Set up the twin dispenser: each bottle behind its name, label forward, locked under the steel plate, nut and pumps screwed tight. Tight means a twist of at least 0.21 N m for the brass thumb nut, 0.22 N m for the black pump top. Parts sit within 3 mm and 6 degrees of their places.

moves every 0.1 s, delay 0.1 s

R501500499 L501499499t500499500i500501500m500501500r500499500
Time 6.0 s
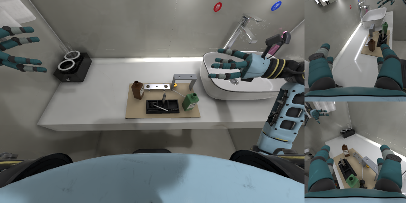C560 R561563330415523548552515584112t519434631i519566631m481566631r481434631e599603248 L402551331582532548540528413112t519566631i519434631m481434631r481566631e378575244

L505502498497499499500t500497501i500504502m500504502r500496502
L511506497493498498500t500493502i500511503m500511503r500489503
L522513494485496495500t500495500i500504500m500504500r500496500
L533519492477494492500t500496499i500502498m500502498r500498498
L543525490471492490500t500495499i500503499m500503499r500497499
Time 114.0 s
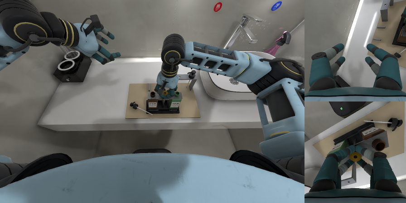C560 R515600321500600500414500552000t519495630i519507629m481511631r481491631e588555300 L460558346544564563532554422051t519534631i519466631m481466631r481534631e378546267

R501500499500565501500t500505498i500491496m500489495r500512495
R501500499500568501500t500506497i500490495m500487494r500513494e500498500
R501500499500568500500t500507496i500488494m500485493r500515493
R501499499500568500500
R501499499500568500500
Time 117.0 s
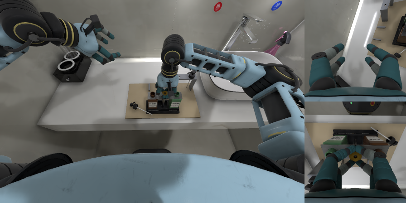C560 R515601321500600500400500498000t519495630i519507629m481507629r481494630e587559300 L460558345544564563532554422051t519534631i519466631m481466631r481534631e378546266

hold
Rt500505498i500490496m500491496r500510495
Rt500497500i500500499m500500499r500500498
Rt500488501i500510501m500510501r500489501
Rt499485502i500514502m500513502r500486502
Rt499486502i500515502m500514503r500485502
Rt500493501i500508501m500510502r500491501
Rt500498500i500503500m500504500r500497500
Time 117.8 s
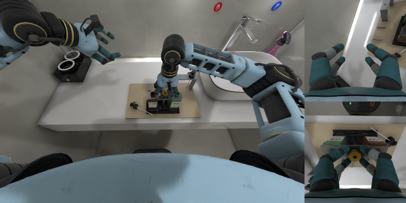C560 R515601321500600500400500497027t518478632i519521631m481521631r481479631e588559300 L460558346544564563532554422051t519534631i519466631m481466631r481534631e378546267

Rt500501500m500500499
R501496499500487500500m500499500
R501489499500465500500m500499500r500501500
R501487499500445500500
R500491499500435500500
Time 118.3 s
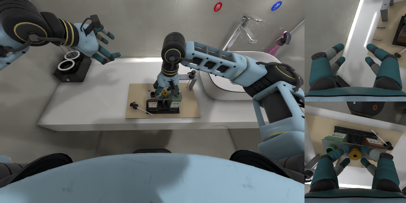C560 R515598321500600500411500454026t518479631i519521631m481521631r481479631e588557300 L460558346544564563532554422051t519534631i519466631m481466631r481534631e378546267

R500496499500433500500
R500499499500432500500
R501499499500432500500
R501500499501432500500
R501499499501432500500
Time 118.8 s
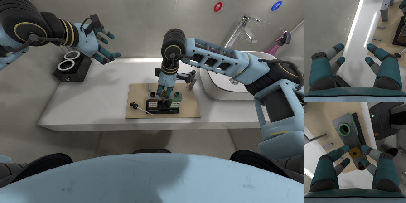C560 R515597321500600500484500401026t518479631i519521631m481521631r481479631e588556301 L460558346544564563532554422051t519534631i519466631m481466631r481534631e378546267

R501500499500432500500
R501499499500432500500
R501499499500432500500
R501499499500432500500
R501500499500432500500
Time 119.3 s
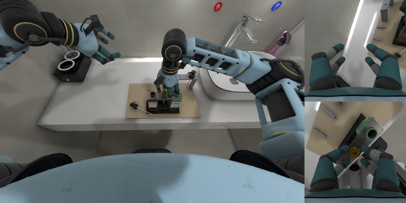C560 R515597321500600500578500437026t518479631i519521631m481521631r481479631e588555301 L460558346544564563532554422051t519534631i519466631m481466631r481534631e378546267

R500500499500432500500
R500499499500432500500
R500499499500432500500
R501499499500432501500
R501500499500432501500
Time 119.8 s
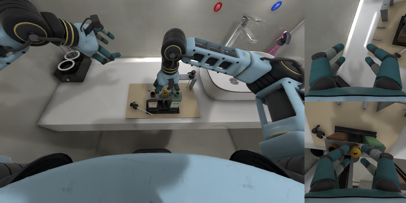C560 R515597321500600500593500536026t518479631i519521631m481521631r481479631e588554301 L460558346544564563532554422051t519534631i519466631m481466631r481534631e378546267

R501500499500432501500
R501500499500432500500
R501499499500432500500
R501499499500432500500
R500499499500432500500
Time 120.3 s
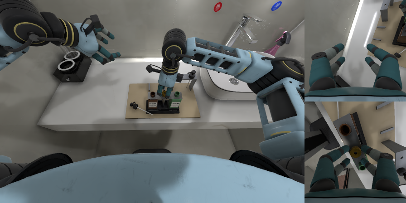C560 R515597321500600500505500600026t518479631i519521631m481521631r481479631e588554301 L460558346544564563532554422051t519534631i519466631m481466631r481534631e378546267

R500499499500432500500
R500499499500432500500
R501501499500432500500
R501505499500432500500
R501508499500444500500
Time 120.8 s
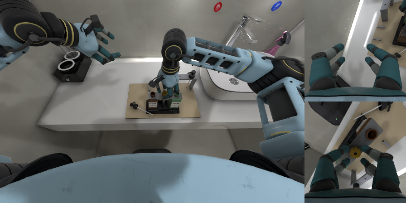C560 R515597321500600500422500563026t518479631i519521631m481521631r481479631e588554301 L460558346544564563532554422051t519534631i519466631m481466631r481534631e378546267

R501509499500467500500
R501508499500487500500t500506500i500495500m500495500r500505500
R500504499500497500500
R500501499t500506500m500495500r500505500
Rt500506500i500495500m500495500r500505500
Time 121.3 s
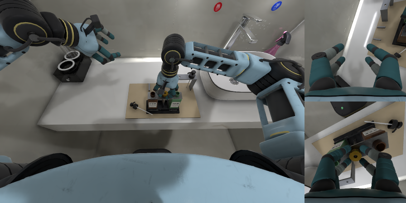C560 R515600321500600500407500537015t518486632i519517631m481516631r481484631e588555300 L460558346544564563532554422051t519534631i519466631m481466631r481534631e378546267

Rt500506500m500495500r500505500
Rt500506500i500495500m500495500r500505500
Rt500506500i500495500m500495500r500505500
Rt500502499i500495500m500495500r500501500
R500500499500513500500i500495500m500500499
